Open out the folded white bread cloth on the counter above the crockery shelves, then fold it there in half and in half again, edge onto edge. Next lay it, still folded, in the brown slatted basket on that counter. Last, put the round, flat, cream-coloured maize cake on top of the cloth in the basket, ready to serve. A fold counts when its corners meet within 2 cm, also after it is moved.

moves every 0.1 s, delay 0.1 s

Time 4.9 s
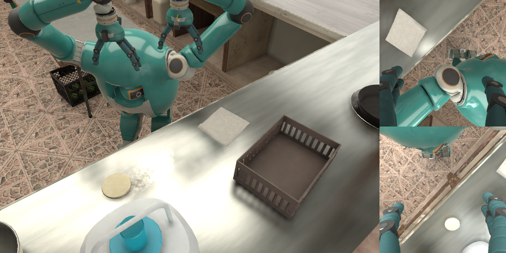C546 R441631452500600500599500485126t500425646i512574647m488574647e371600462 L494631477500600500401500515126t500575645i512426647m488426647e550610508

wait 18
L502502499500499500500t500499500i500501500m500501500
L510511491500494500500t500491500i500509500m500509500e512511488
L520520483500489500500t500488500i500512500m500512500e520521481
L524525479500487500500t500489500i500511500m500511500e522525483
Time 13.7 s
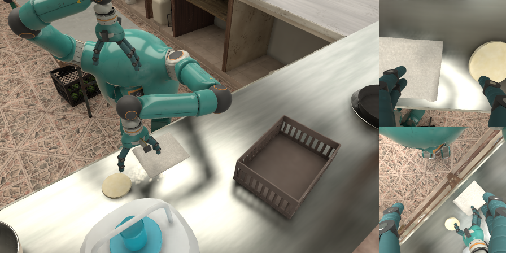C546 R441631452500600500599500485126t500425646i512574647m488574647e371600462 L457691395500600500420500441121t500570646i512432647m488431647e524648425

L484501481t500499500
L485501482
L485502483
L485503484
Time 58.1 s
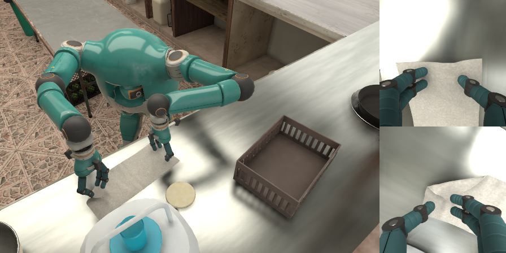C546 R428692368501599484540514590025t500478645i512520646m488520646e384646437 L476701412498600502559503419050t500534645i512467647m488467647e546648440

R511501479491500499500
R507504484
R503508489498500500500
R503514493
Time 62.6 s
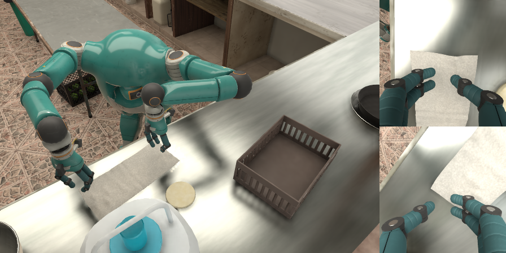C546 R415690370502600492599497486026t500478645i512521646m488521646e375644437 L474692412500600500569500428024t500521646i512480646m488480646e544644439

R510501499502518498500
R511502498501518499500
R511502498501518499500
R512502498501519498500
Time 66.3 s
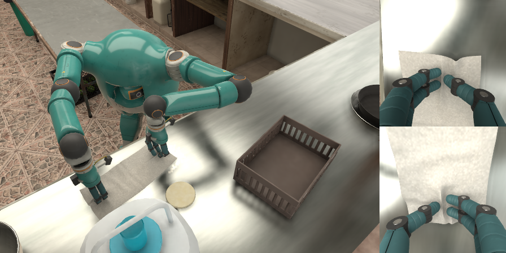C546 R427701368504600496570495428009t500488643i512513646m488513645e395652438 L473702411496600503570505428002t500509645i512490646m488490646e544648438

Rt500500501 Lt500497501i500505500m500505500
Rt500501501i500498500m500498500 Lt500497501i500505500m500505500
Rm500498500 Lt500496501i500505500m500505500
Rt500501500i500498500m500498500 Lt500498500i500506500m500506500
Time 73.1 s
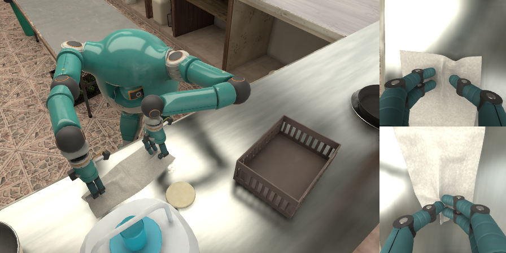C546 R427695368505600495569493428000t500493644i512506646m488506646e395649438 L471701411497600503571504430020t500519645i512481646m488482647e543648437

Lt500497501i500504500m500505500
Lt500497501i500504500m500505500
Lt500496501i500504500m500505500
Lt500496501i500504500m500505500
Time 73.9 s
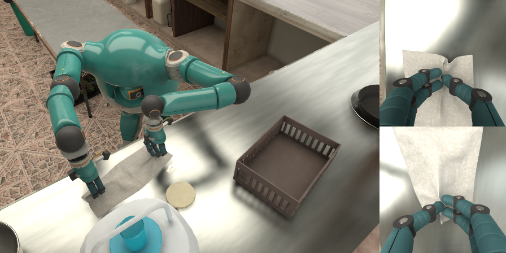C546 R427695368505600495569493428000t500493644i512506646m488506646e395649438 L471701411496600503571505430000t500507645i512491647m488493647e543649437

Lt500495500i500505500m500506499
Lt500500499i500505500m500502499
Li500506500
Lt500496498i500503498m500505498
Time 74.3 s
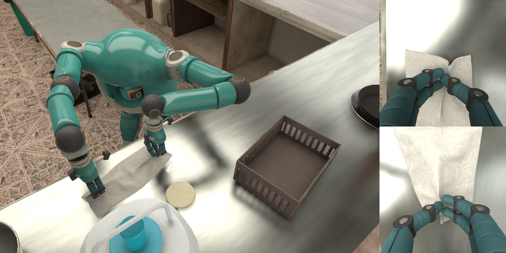C546 R427695368505600495569493428000t500493644i512506646m488506646e395649438 L471701411496600503571505430000t500505646i512494647m488494648e543648437

Lt500492497i500504497m500507497
hold
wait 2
L500497500500500499500
L500490500499500498500
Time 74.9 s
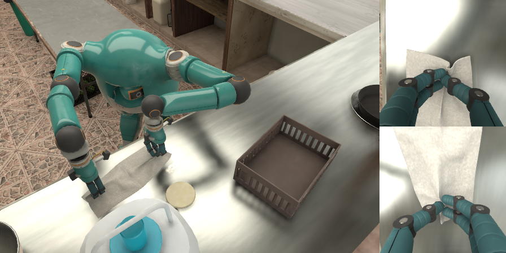C546 R427695368505600495569493428000t500493644i512506646m488506646e395649438 L471701411496600503571505430000t500505645i512497646m488494647e543649437

L500485500498500497500e497489500
L500485501498500497500
L500491501t500495498i500503499m500505498
L500497500499500500500
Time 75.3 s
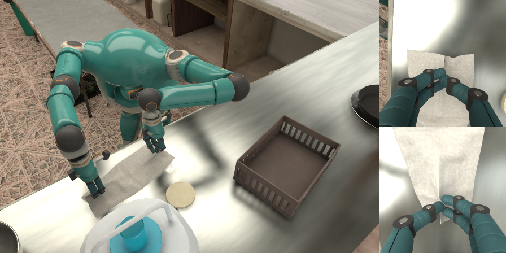C546 R427695368505600495569493428000t500493644i512506646m488506646e395648438 L471696411500600500571500430000t500503645i512497646m488497647e541645437

Lt500500499i500501500m500501499
L500500500t500500499i500501500
hold
Lt500497499i500502499m500503499
Lt500498499i500501499m500502499
Li500501500
Lt500498500
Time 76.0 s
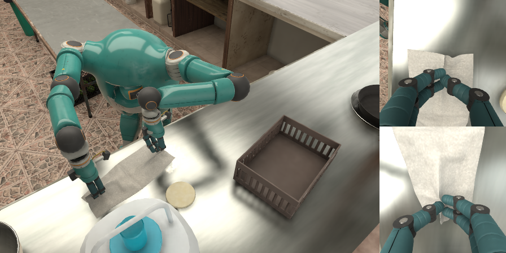C546 R427695368505600495569493428000t500493644i512506646m488506646e395649438 L471695411500600500571500430000t500504645i512496646m488496646e542645437

Li500501500
hold
Lt500499500i500500499m500501500
Li500500499
Li500501500
Li500501500
Lt500500499
Li500501500m500501499
hold
Lt500498499m500502499
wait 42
L498501500t500499500i500500499m500501500
L496502500t500507500i500493500m500494500
L496502500t500516501i500484501m500484501
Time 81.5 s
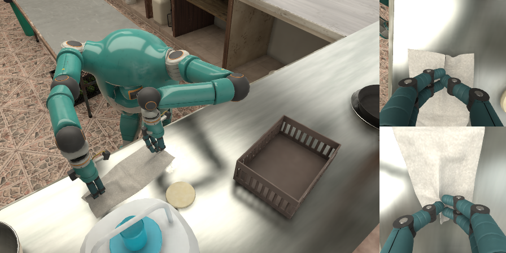C546 R427695368505600495569493428000t500493644i512506646m488506646e395649438 L471695411500600500571500430000t500504645i512496646m488496647e541645437

L497502500t500519501i500481501m500481500
L498503501t500514500
L499503501
L500502500
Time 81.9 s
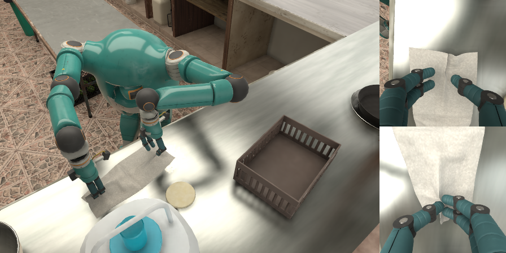C546 R427695368505600495569493428000t500493644i512506646m488506646e395649438 L469697412500600500571500430028t500523646i512478647m488478647e540645436

L500502499
hold
hold
hold
L500504500
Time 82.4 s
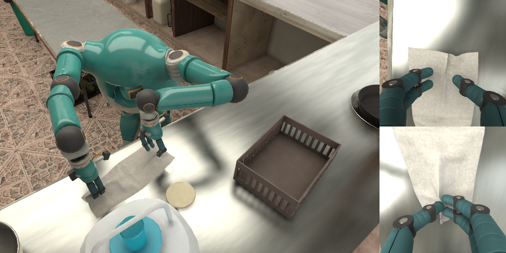C546 R427695368505600495569493428000t500493644i512506646m488506646e395649438 L469697411500600500571500430031t500525645i512476647m488476647e540646436

L500509500
L500511500
L500510500
L500506501
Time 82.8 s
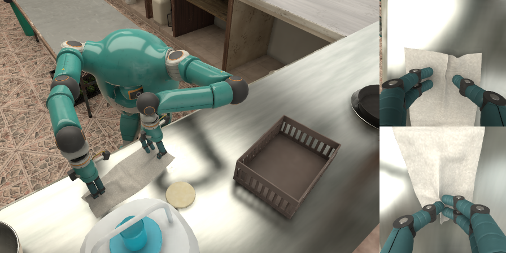C546 R427695368505600495569493428000t500493644i512506646m488506646e395649438 L469701411500600500571500430031t500525645i512476647m488476647e541647436

hold
Lm500499500
Li500499500
Lt500497500i500504500m500503500
Lt500496500m500504500
Lt500496500i500504500m500504500
Lt500496500i500504500m500504500
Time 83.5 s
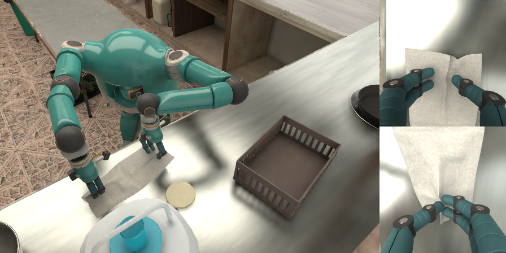C546 R427695368505600495569493428000t500493644i512506646m488506646e395649438 L469702412500600500571500430027t500523645i512479646m488479646e541647436

Lt500496500i500504500m500504500
Lt500496500i500504500m500504500
Lt500496500i500504500m500504500
Lt500496501i500504501m500504501
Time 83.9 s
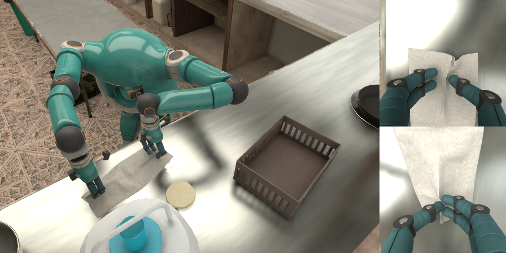C546 R427695368505600495569493428000t500493644i512506646m488506646e395649438 L469702412500600500571500430018t500518645i512483646m488483646e541647436

Li500504501m500504501
Lt500496500i500504500m500504500
Lt500495500i500505500m500505500
Lt500495500i500505500m500505500
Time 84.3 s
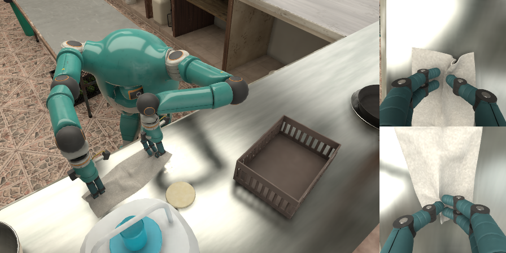C546 R427695368505600495569493428000t500493644i512506646m488506646e395649438 L469701412500600500571500430008t500513645i512488647m488488647e541647436

Lt500496500i500505500m500505500
Lt500496500i500505500m500505500
Lt500495500i500505500m500505500
Li500506500m500505500
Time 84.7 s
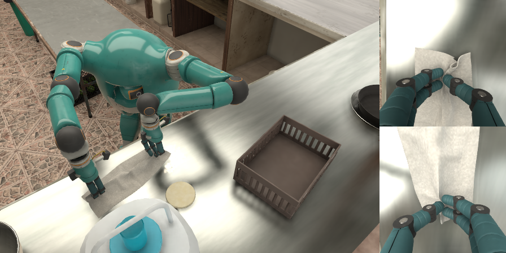C546 R427695368505600495569493428000t500493644i512506646m488506646e395649438 L469701412500600500571500430000t500509646i512493647m488493647e541647436

Lt500500499i500506499m500506499
Lt500495498i500505498m500505498
Lt500491496i500506497m500506497
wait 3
L500497500
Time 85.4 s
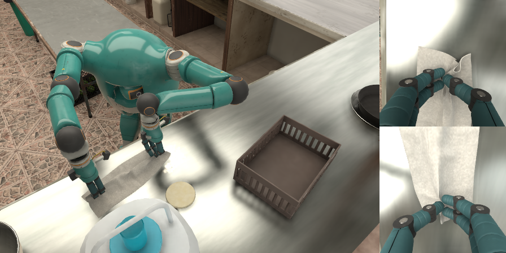C546 R427695368505600495569493428000t500493644i512506646m488506646e395649438 L469701412500600499571500430000t500508646i512495647m488495647e541647436

L500490500
L500485500
L501485500
L500491500
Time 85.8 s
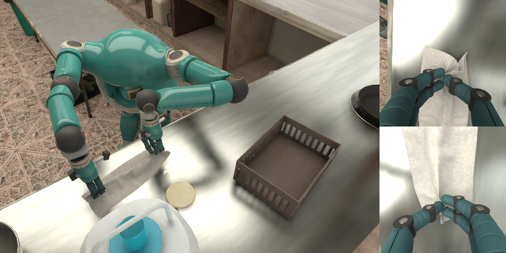C546 R427695368505600495569493428000t500493644i512506646m488506646e395649438 L469697412500600500571500430000t500508646i512496647m488495647e540646436

hold
L500500500
hold
L500501500
L500507500
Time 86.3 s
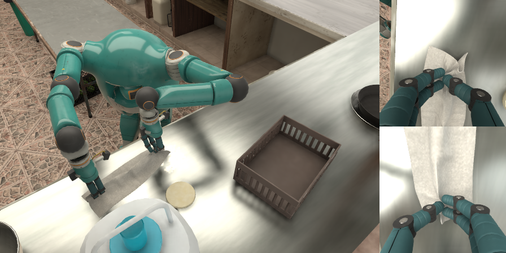C546 R427695368505600495569493428000t500493644i512506646m488506646e395649438 L469695412500600500571500430000t500508646i512496647m488495647e540645436

L500513500
L500515500
L500513500
L500508500
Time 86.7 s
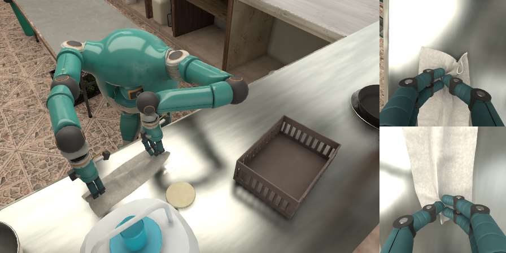C546 R427695368505600495569493428000t500493644i512506646m488506646e395649438 L469701412500600500571500430000t500508646i512496647m488495647e541647436

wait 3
Lt500492497m500505498
Lt500502500i500495500m500495500
Lt500521501i500477501m500477501
Lt500529500i500469500m500467500
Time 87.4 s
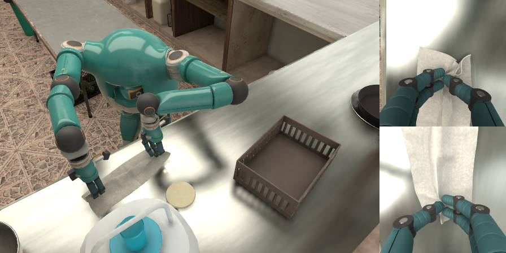C546 R427695368505600495569493428000t500493644i512506646m488506646e395649438 L469701412500600500571500430000t500508646i512495647m488495647e541648435

Lt500530500i500472500m500471500
Lt500527497i500472497m500472497
Lt500521497i500477497m500479497
Li500482498m500483498
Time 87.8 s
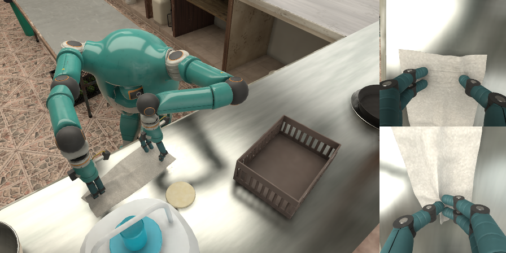C546 R427695368505600495569493428000t500493644i512506646m488506646e395649438 L469701412500600500571500430057t500539646i512464647m488464647e541648435

Lt500499500i500492499m500493499
L500500500t500490501i500507501m500507501
Lt500479500i500519501m500519501
Lt500496501i500505501m500505501
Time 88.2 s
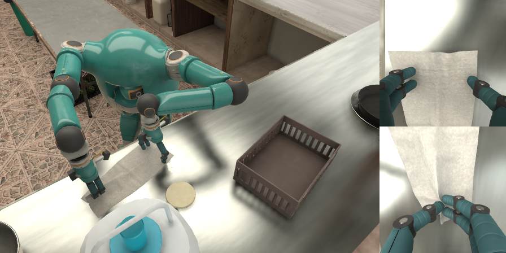C546 R427695368505600495569493428000t500493644i512506646m488506646e395649438 L469702412500600500571500430080t500547644i512450645m488450645e541648435

Lt500494501i500506501m500506501
Lt500487498i500511499m500511499
Lt500485498i500513499
Lt500490498m500509499
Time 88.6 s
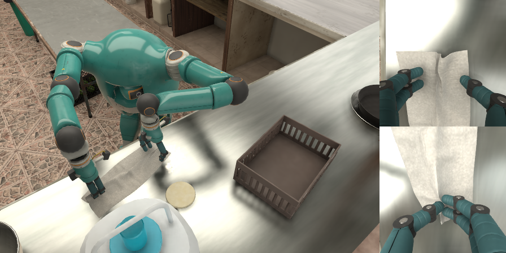C546 R427695368505600495569493428000t500493644i512506646m488506646e395649438 L469702412500600500571500430055t500534645i512462646m488463646e541648435

Lt500496500i500505500m500505500
Lt500499501i500503501
Lt500501502m500502501
hold
hold
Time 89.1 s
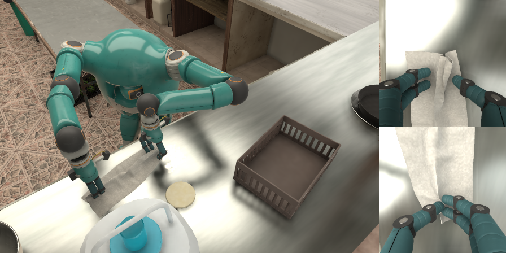C546 R427695368505600495569493428000t500493644i512506646m488506646e395649438 L469702412500600500571500430035t500525644i512473646m488473646e541648435

hold
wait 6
L500484500t500495499i500505499m500505499
L500469499t500485495i500512497m500512497
L502474496500499500500t500476490i500519494m500520494
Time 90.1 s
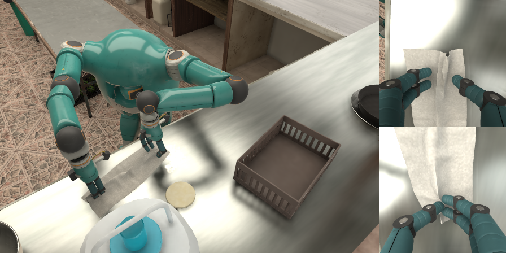C546 R427695368505600495569493428000t500493644i512506646m488506646e395649438 L469699412500600500571500430033t500524645i512474646m488474646e540647436

L505488492500498499500t500478490i500518494m500518494
L511496479498495497500t500508505i500495503m500495503
L516501469497492496500t500520509
L513504475497492497500i500488505m500488505
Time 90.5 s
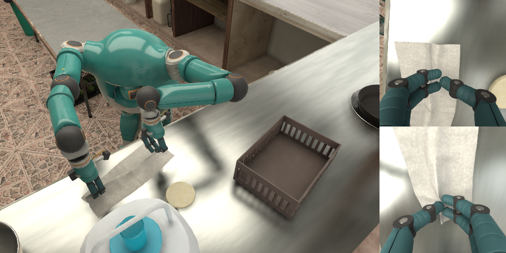C546 R427695368505600495569493428000t500493644i512506646m488506646e395649438 L473692405503600498575497434005t500509641i512487644m488487644e540644436

L506504489i500495502
hold
hold
L492501513501501501500t500499500m500501500
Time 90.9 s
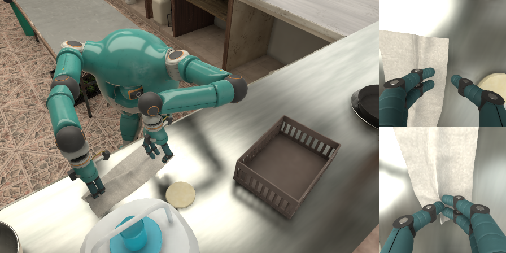C546 R427695368505600495569493428000t500493644i512506646m488506646e395649438 L475693400505600496578494438027t500523645i512479647m488479647e539645435

L485501525503502503500t500494499i500505499m500504499
L485502525503502503500t500497500i500503500m500503500
L488504520502501503500t500495499i500505499m500505499
L492509513t500488496i500510497m500510497
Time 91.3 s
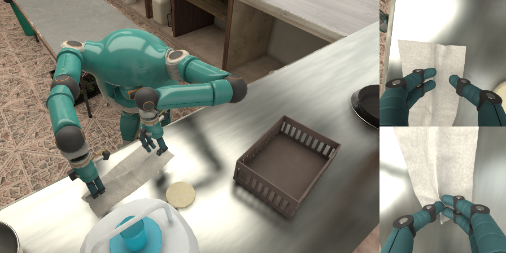C546 R427695368505600495569493428000t500493644i512506646m488506646e395649438 L470693408502600499577498436021t500519645i512482646m488481646e539645435

L495512507501500501500t500501500i500499500m500500501
L497509503i500497501m500497501
hold
hold
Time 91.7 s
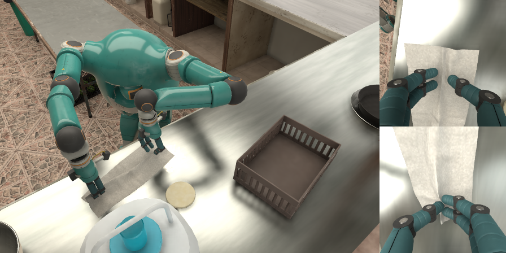C546 R427695368505600495569493428000t500493644i512506646m488506646e395649438 L468697412500600500577500436017t500518645i512483646m488483646e539647435

hold
L500504500
L500509500
L500512500
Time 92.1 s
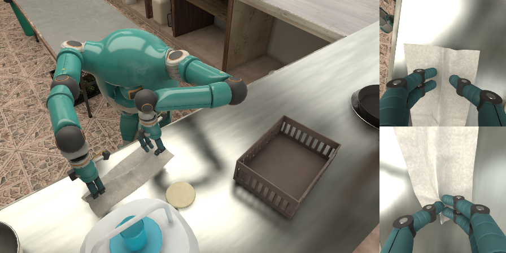C546 R427695368505600495569493428000t500493644i512506646m488506646e395649438 L468699412500600500577500436020t500519645i512482646m488482646e539647435

L500511500
L500506500
hold
Lt500499500i500501500m500501500
Lt500496499i500504499m500503499
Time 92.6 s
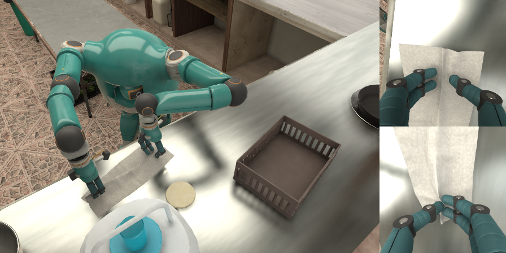C546 R427695368505600495569493428000t500493644i512506646m488506646e395649438 L468702412499600500577500436020t500519645i512483646m488482646e540649434

Lt500495499m500504499
Li500504499
Lt500497500m500503500
Lt500498500i500502500
Li500502500m500502500
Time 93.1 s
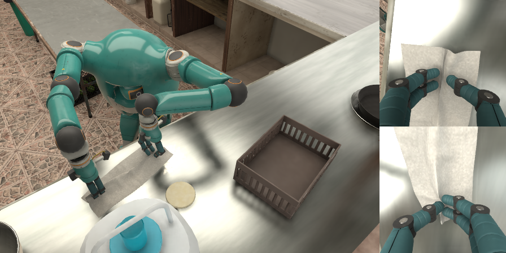C546 R427695368505600495569493428000t500493644i512506646m488506646e395649438 L468702412499600500577500436010t500514644i512487645m488487645e540649434

Lt500499500m500502500
Lt500499500i500502500
Lt500499500
Lt500499500m500501500
Lt500499500i500501500
L500499500m500501500
L500494500t500499500i500501500
L500488500i500501500m500501500
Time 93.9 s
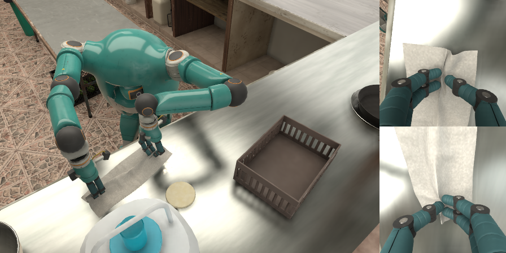C546 R427695368505600495569493428000t500493644i512506646m488506646e395649438 L468702412500600500577500436005t500512644i512490645m488489645e540649434

L500485500t500499500i500501500m500501500
L500486500t500499500i500501500m500501500
L500492500t500499502i500502502m500502502
hold
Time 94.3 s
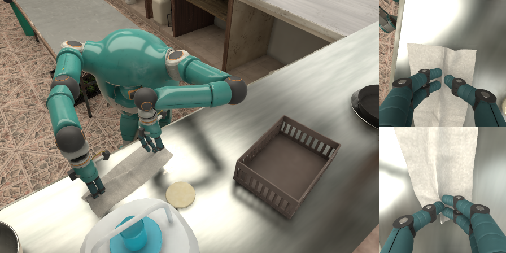C546 R427695368505600495569493428000t500493644i512506646m488506646e395649438 L468696412500600500577500436003t500510644i512491645m488490645e539647435

Lt500498502i500503501m500503501
Lt500496501i500504500m500505500
Lt500506500i500493500m500494500
L499501498t500514500i500485500m500485500
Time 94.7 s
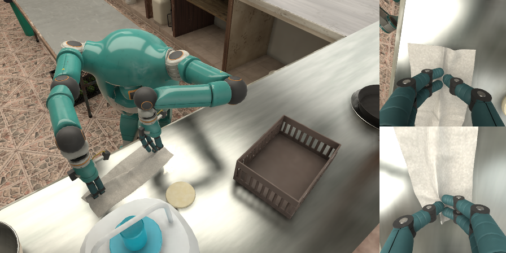C546 R427695368505600495569493428000t500493644i512506646m488506646e395649438 L468695412500600500577500436000t500508646i512494647m488494647e539646435

L497502496500501500500
L497503495
L497502495500501500500
L497502495
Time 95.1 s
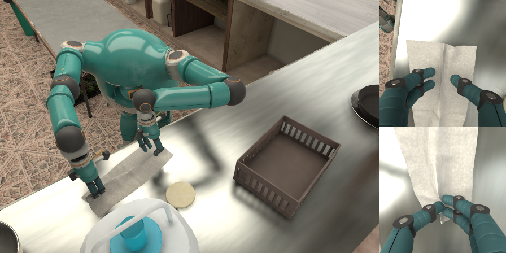C546 R427695368505600495569493428000t500493644i512506646m488506646e395649438 L467696411500600500576500436025t500522646i512480647m488480647e538647434

L497502496
hold
L500500499
hold
hold
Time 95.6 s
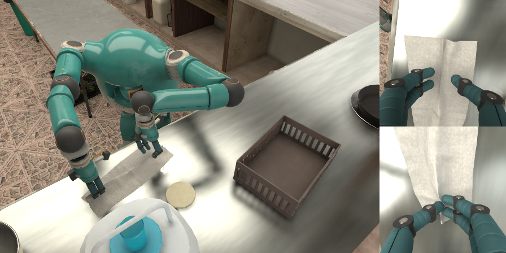C546 R427695368505600495569493428000t500493644i512506646m488506646e395649438 L466697409500600500576500435027t500522646i512479647m488478647e537648433

L500505500
L500510500
L500512500
L500510500
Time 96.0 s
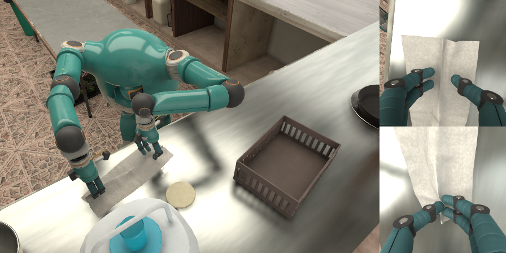C546 R427695368505600495569493428000t500493644i512506646m488506646e395649438 L466700409500600500576501435027t500522646i512479647m488478647e537649433

L500506500
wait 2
Lt500501500
L500501500
hold
Li500500499
hold
Lt500501500
Lm500500499
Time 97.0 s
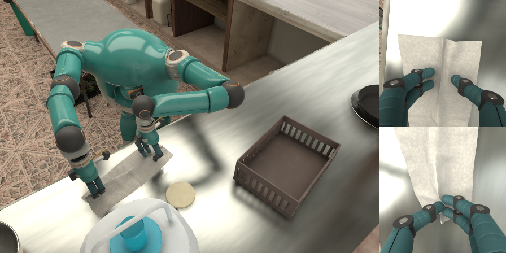C546 R427695368505600495569493428000t500493644i512506646m488506646e395649438 L466701409500600500576500435027t500522646i512479646m488478647e537650433

Lt500496500i500503501m500505500
Lt500495500i500504501
Li500504500m500505500
Lt500495500i500506500m500505500
Lt500495500i500505500m500505500
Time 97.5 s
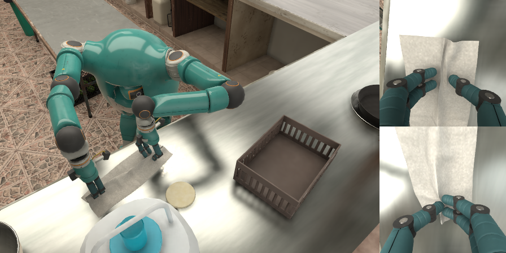C546 R427695368505600495569493428000t500493644i512506646m488506646e395649438 L466701409500600500576500435018t500518645i512483647m488483647e537650433

Li500505500m500505500
Lt500496500i500505500m500505500
Lt500496500i500505500m500505500
Lt500496500i500505500m500505500
